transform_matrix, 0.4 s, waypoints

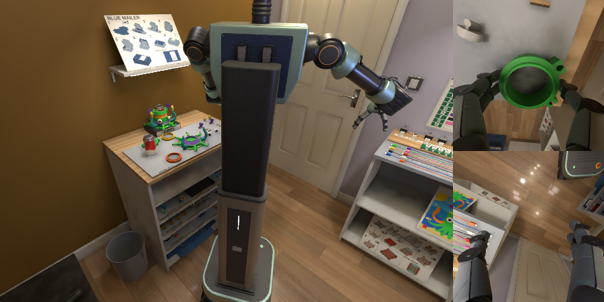R 424 -592 1077, 0 0 -100, 0 100 0, 126, tips 0 -75 146, 12 74 147, -12 74 147. L 563 207 900, 0 0 -100, 91 -41 0, 88, tips 0 55 146, 12 -49 146, -12 -50 146. Base. Camera -841 -108 1625, 82 20 -54, 25 -97 1
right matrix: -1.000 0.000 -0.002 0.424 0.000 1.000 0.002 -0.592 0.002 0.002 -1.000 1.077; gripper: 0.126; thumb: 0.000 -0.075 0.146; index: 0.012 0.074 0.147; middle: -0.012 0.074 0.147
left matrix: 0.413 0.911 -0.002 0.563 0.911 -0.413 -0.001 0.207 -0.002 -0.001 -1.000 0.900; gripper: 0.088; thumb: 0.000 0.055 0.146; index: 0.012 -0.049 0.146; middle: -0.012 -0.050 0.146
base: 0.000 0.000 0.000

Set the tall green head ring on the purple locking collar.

right matrix: -1.000 0.000 -0.003 0.425 0.000 1.000 0.002 -0.592 0.003 0.002 -1.000 1.077
left matrix: 0.413 0.911 -0.002 0.563 0.911 -0.413 -0.001 0.207 -0.002 -0.002 -1.000 0.903; gripper: 0.070; thumb: 0.000 0.037 0.145; index: 0.012 -0.038 0.146; middle: -0.012 -0.036 0.147
